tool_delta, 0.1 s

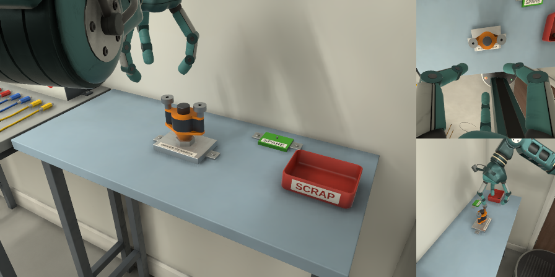R -91 194 562, 0 100 1, 40 1 -92, 76, tips 0 -46 153, 40 23 152, -40 23 152. Base. Camera 393, -1 52 85, 100 1 0

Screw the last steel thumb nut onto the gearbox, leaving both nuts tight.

R499501501499500499501t500500500i500500500m500500500 B500500500
